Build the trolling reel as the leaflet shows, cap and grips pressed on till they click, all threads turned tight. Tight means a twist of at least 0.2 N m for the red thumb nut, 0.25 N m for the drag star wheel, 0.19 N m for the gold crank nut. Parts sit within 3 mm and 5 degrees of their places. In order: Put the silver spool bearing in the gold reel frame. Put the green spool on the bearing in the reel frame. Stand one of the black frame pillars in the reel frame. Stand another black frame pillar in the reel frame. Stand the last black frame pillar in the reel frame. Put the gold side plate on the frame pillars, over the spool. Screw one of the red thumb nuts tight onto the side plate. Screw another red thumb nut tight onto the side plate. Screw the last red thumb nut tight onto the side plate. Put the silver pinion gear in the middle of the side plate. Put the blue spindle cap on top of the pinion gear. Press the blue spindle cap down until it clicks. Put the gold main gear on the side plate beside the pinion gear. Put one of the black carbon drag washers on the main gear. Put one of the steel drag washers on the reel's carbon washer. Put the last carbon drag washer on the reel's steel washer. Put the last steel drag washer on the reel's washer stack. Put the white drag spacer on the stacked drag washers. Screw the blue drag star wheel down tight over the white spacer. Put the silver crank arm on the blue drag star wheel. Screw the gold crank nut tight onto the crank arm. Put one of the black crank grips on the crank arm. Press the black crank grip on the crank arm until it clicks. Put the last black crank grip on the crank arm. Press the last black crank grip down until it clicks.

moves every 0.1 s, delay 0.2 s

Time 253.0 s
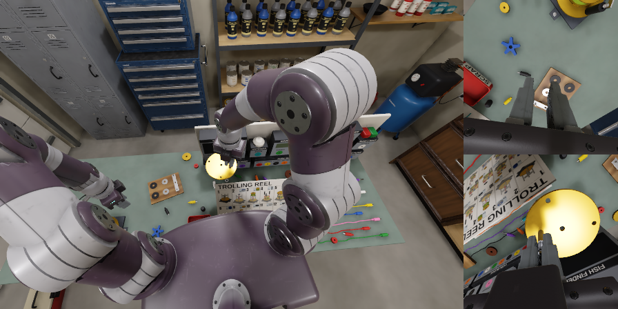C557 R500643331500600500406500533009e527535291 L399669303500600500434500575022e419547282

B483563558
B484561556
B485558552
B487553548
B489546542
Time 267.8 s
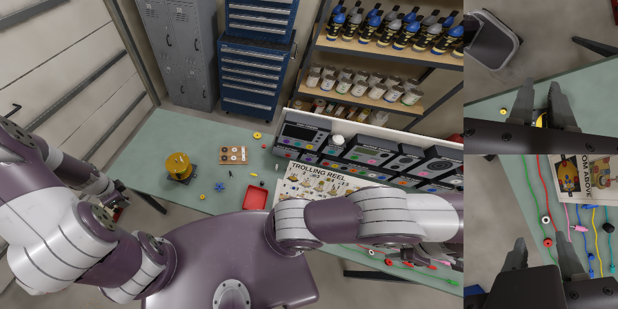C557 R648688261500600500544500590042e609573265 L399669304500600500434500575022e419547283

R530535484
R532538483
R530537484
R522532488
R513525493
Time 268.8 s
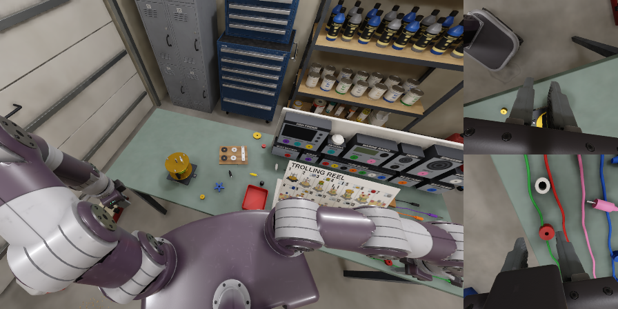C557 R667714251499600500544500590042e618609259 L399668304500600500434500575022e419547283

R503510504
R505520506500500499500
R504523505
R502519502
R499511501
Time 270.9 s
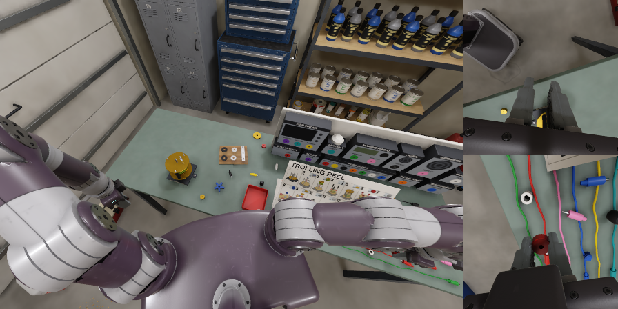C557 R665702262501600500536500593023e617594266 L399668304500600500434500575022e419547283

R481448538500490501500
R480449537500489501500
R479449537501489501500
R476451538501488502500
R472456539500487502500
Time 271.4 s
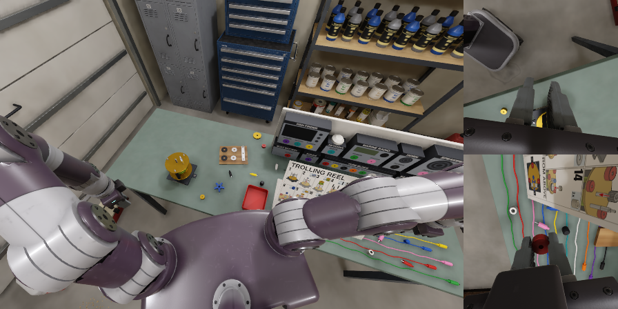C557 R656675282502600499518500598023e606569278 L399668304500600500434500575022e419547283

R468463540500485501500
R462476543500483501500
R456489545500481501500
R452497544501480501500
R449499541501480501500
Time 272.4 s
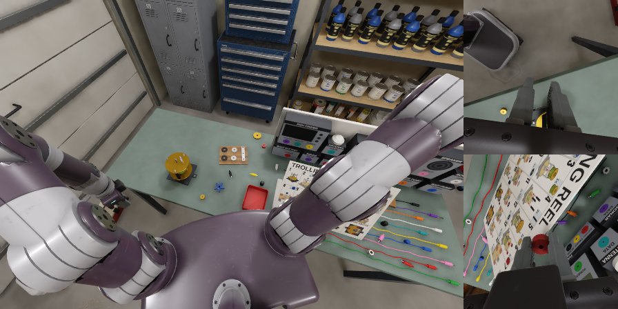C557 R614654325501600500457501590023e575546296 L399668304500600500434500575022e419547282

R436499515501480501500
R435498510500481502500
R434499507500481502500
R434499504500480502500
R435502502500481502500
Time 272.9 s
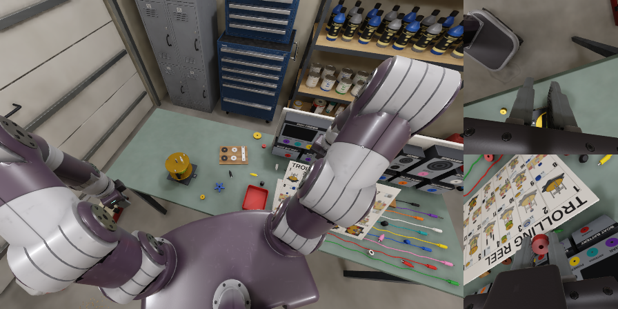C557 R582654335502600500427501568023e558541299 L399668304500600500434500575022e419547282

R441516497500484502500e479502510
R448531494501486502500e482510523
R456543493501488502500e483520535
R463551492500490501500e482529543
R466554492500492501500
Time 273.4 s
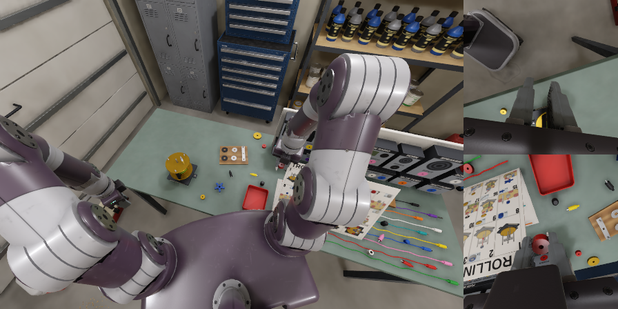C557 R550661336501600500409501542023e545542304 L399669304500600500434500575022e419548283

R466555492501492501500e474544536 Le500500501
R466554491501492501500
R467552490501492501500
R474544491501493500500
R481533494501495501500
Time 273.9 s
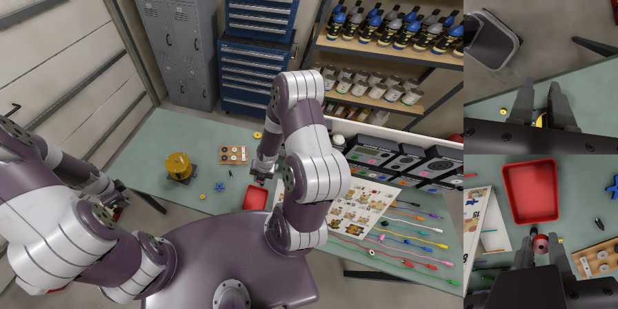C557 R531688332500600500404500526023e532561324 L399668304500600500434500575022e419547282

R490517497500497501500
R497505498
Re512504463
Re513503462
R501500499
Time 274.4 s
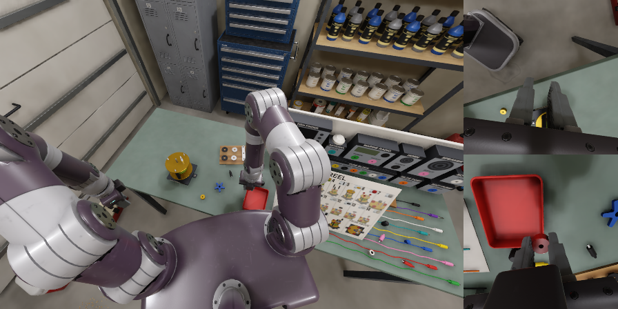C557 R523703330500600500402500519023e523575331 L399668304500600500434500575022e420547282

Re511503462
R502500499
Re514503461
Re513503461
R501500499
Re512503461
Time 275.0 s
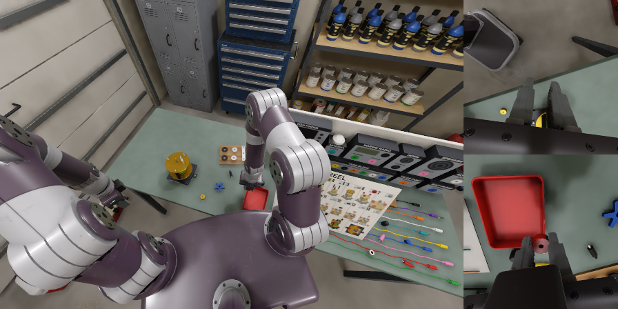C557 R523703330500600500402500519023e523576331 L399668304500600500434500575022e419547283

Re512502461
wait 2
B502503500
B510511500
B520523500
B529533501
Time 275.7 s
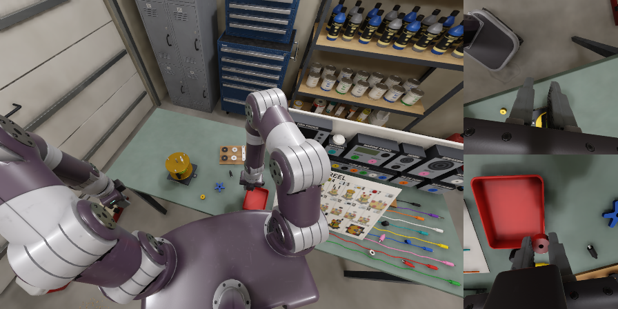C557 R522703330500600500402500519023e522576331 L399668304500600500434500575022e419547283

B535540501
R496499502500500499500 B537542501
B535540501
B529534501
R504499497 B521524500
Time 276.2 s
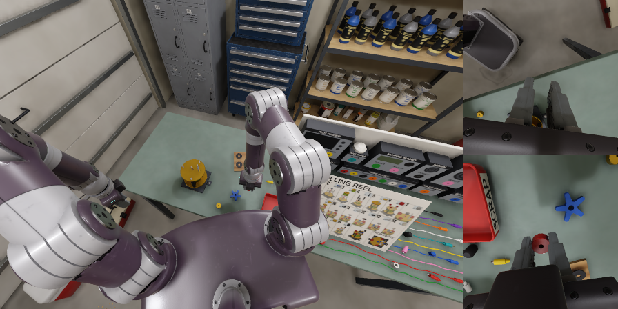C557 R524703330500600500402500519023e527576329 L400668303500600500434500575022e423547280

B511512500
hold
hold
hold
hold
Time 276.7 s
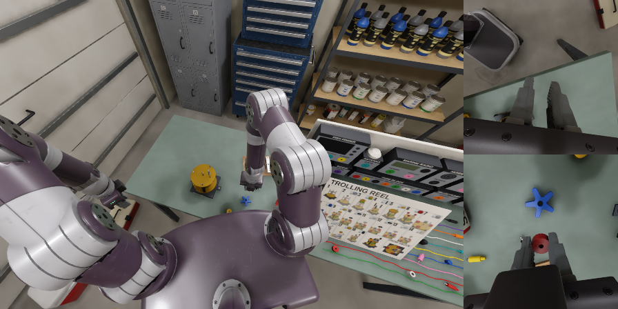C557 R524703329500600500402500519023e524576330 L400668303500600500434500575022e421546282

hold
hold
hold
hold
R491490504500496500500
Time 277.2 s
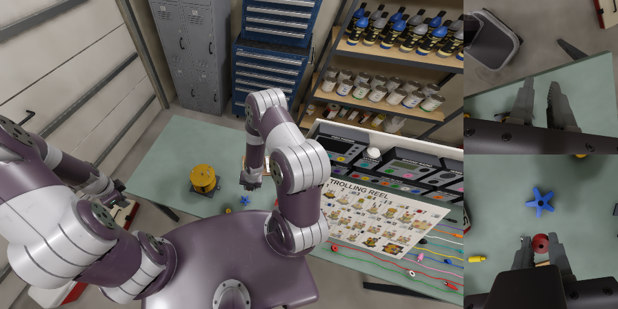C557 R523703330500600500402500519023e523576330 L399668304500600500434500575022e420547282

R477480511500492500500
R464471518500487500500
R456464522500484500500
R452460525500483500500
R452460524500482500500 L501499499
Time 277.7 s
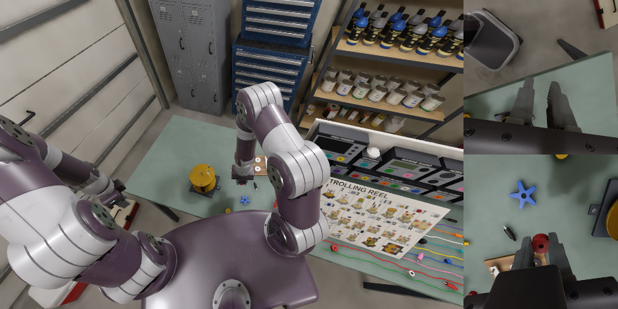C557 R512694336500600500400500505023e517569327 L399668304500600500434500575022e419547283

R451462524500482501500
R451468525500482501500
R454490524499483501500
R460514521500485500500
R472529515501490501500
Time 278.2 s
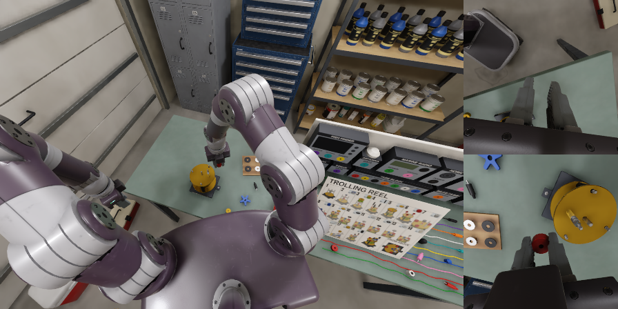C557 R485675350500600500404500472023e509559318 L399668304500600500434500575022e419547283

R485532508501495501500
R496521502501498501500
hold
hold
hold
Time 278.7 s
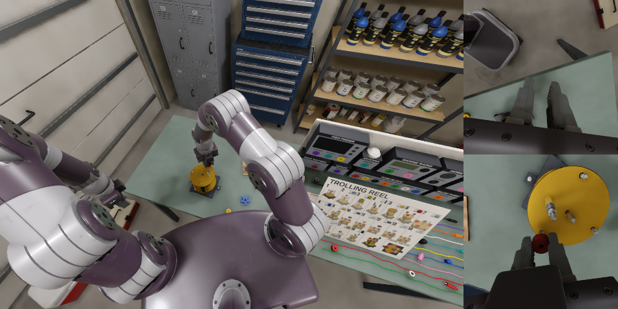C557 R475687356500600500409500459023e500573324 L399668303500600500434500575022e420547282

hold
hold
R501499501
hold
hold
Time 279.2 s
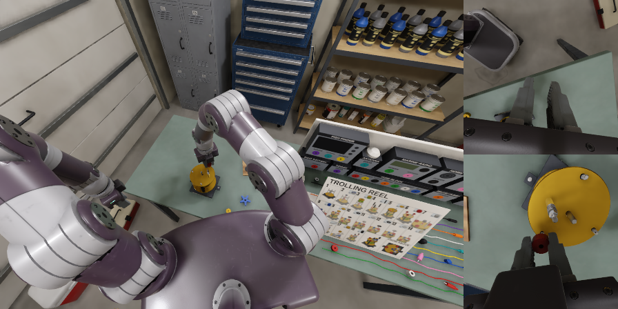C557 R475687356500600500409500459023e500573324 L399668304500600500434500575022e420547282

hold
R500503498
R499508498
R500510499
R501508500
R501508499
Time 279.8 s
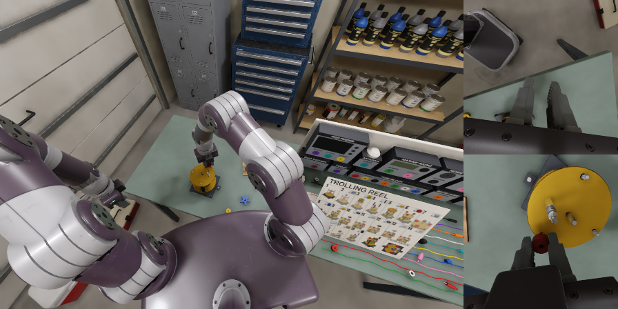C557 R474689356500600500409500459023e499574325 L399668304500600500434500575022e420547283

R501508499
R502505499
hold
hold
R502501499499525500500
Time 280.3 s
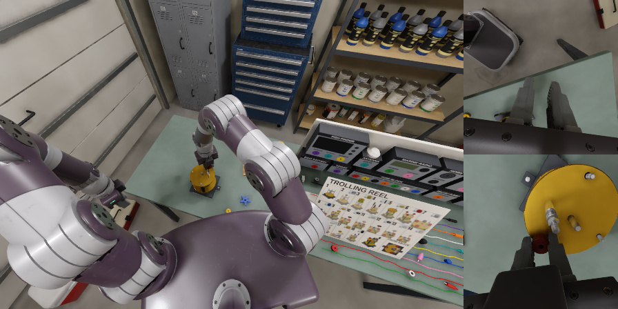C557 R474693356500600500409500459023e498577326 L399668304500600500434500575022e420547283

R502501499499549501500
R501501499500559501500
R501501499500560501500
R501501499499561501500
R501501500499561501500
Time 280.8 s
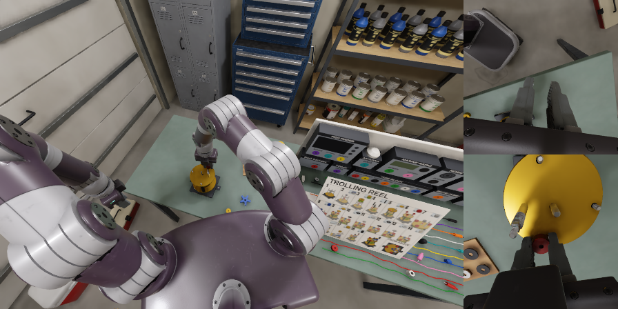C557 R474693356500600500403500526023e498577326 L399668304500600500434500575022e420547283

R501501500500561501500
R501501500500560501500
R501501500500560501500
R501500500500561501500
R501500500500561501500
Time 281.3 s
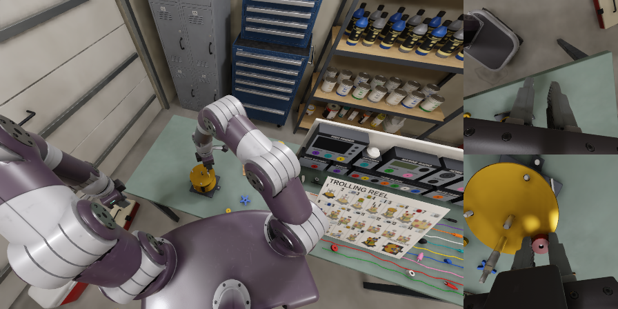C557 R474693356500600500481500598023e498578326 L399668304500600500434500575022e420547283

R501500500500560501500
R502500500500560501500
R502500500500560501500
R502500500500561501500
R502500500500561501500
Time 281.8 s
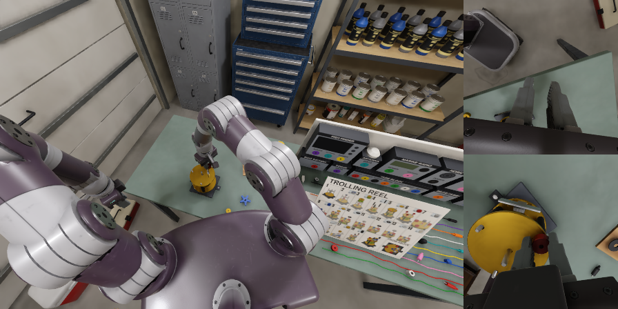C557 R474693356501600500580499560023e498578326 L399668304500600500434500575022e420547283

R502500500500560501500
R502500500500560501500
R502500500501561501500
R502500500501561501500
R502500500500560501500
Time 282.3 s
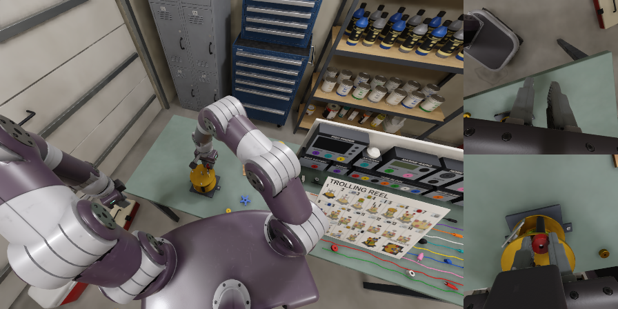C557 R474693356501600499589499454023e498578326 L399668304500600500434500575022e420547283

R502500500500560501500
R502500500501561501500
R502500499501561501500
R502500499500561501500
R502500499500556501500
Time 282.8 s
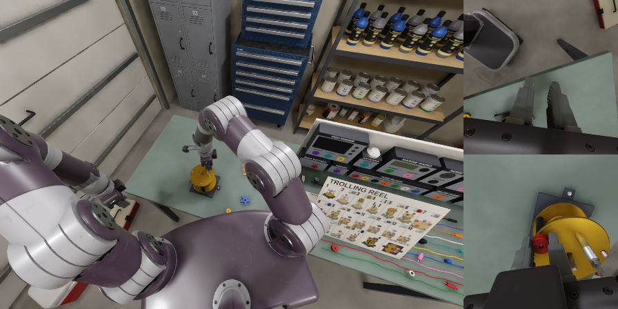C557 R474693356500600499497499400023e499578326 L399668304500600500434500575022e420547283

R502500499500535500500
R502500499500513500500
hold
hold
R502500500500476500510
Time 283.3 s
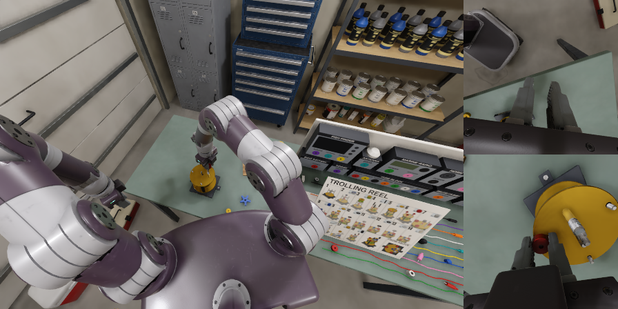C557 R474693356500600500437500423023e499578326 L399668304500600500434500575022e420547283

R502500500500452500509
R501500500501443499500
R501499499501443499500
R501499499500444500500
R501499499500444500500
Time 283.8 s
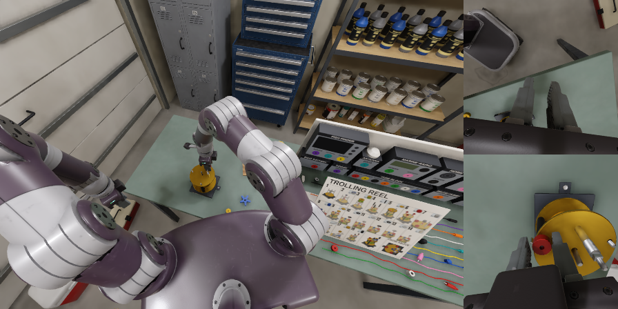C557 R474694356500600500498500400032e498578326 L399668304500600500434500575022e420547282

R501499499500443500500
R501499499500443500500
R501499500500444500500
R501499500501444500500
R501499499501443500500
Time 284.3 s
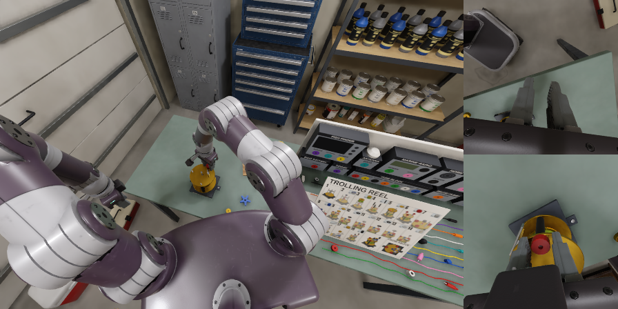C557 R474694356500600500586500449032e498578326 L399668304500600500434500575022e420547283

R501499499500443499500
R502499499500444499500
R501499499500444500500
R501499499501443500500
R501499499501443500500
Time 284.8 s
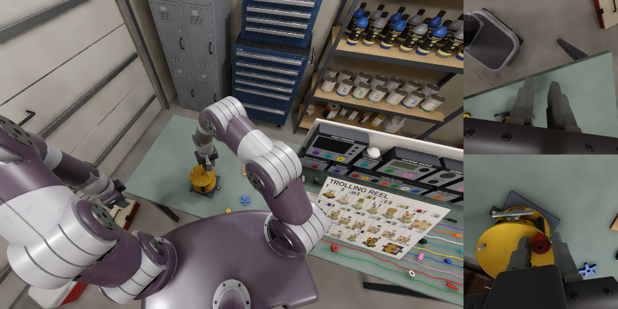C557 R474694356500600500587500549032e498578325 L399668304500600500434500575022e420547283

R502499499500443499500
R502500499500444499500
R501500500500444500500
R501499500501443500500
R501499499501443500500
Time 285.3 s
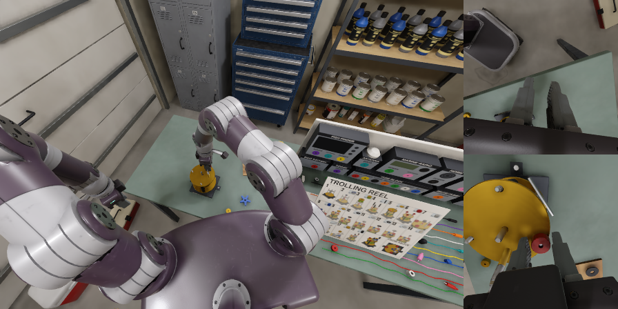C557 R474694356500600500500500600032e498578325 L399668304500600500434500575022e420547283

R501499499501444500500
R501499499500444499500
R501499499500443499500
R501499499500443500500
R501499499501447500500
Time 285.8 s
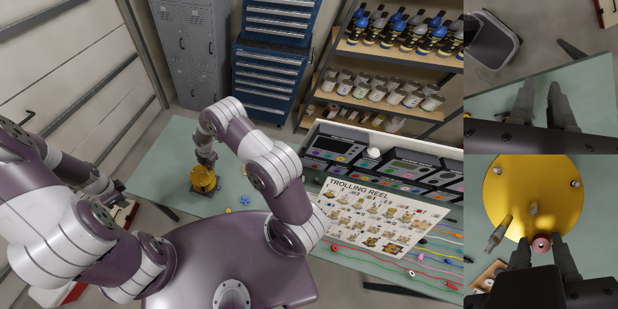C557 R474693356500600500413500549032e498578325 L399668304500600500434500575022e420547283

R502499499501467500500
R502499499500488500500
hold
hold
hold
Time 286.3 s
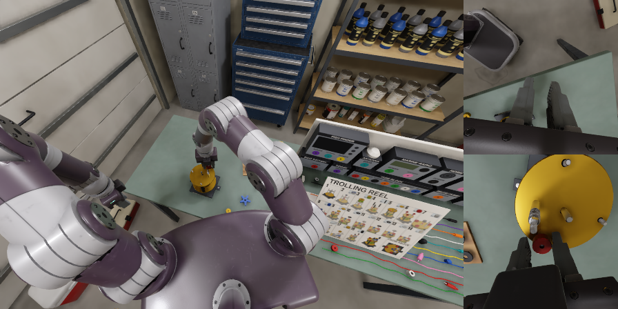C557 R474693356500600500401500489032e499578325 L399668304500600500434500575022e420547283

hold
hold
Re498498503 Le500500499
R501499499
hold
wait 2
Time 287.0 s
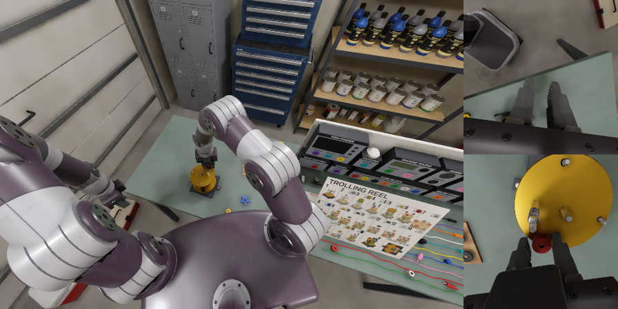C557 R474694356500600500401500489032e498578326 L399668304500600500434500575022e420547282

R501499499500500501483
hold
R502499499500500500500
hold
R502499499500513500500
R501499499500535500500
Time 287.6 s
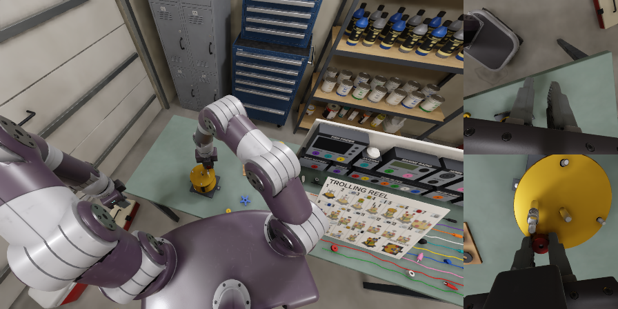C557 R474694356500600500401500490023e498578326 L399668304500600500434500575022e420547282

R501499499500551500500
R501499499500556500500
R501500499500556501500
R501500499500556501500
R501500499500557501500
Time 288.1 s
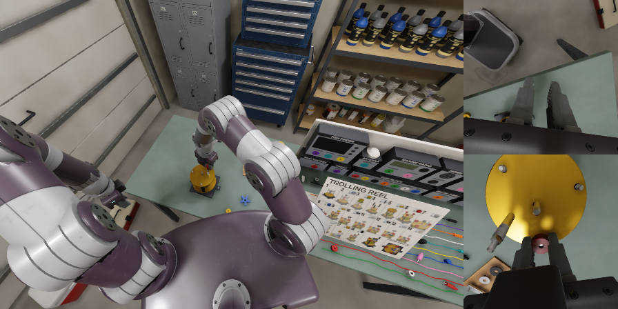C557 R474694356500600500421500561023e498578326 L399668304500600500434500575022e420547282

R501500499500557501500
R501500499500557501500
R501500499500557501500
R501500499500556501500
R501500499500556501500
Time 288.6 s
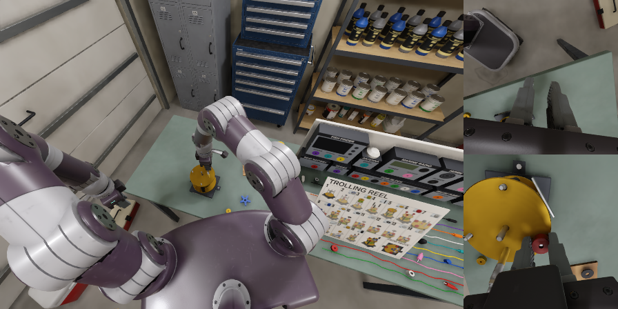C557 R474694356501600501515499599023e498578326 L399668304500600500434500575022e420547282

R501500499500557501500
R501500499500557501500
R501500499500557502500
R501500499500557502500
R501500499500556501500
